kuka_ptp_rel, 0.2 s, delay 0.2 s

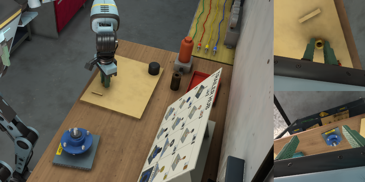R joints 150 43 -79 127 -47 100 -88, 285 -156 331, 0 0 -100, 0 100 0, 110. L joints 129 48 -121 113 91 -68 115, 456 242 29, 0 0 -100, -79 61 0, 22. Torso joints 423. Base. Camera 889 -693 992, -21 68 -70, 93 36 7

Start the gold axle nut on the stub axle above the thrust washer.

R: PTP_REL {A1 0.03, A2 0.08, A3 0.04, A4 -0.02, A5 0.03, A6 0.06, A7 -0.06}
L: PTP_REL {A1 1.91, A2 -1.17, A3 1.26, A4 0.09, A5 2.37, A6 -1.77, A7 2.49}
L: GRIP(16.1)
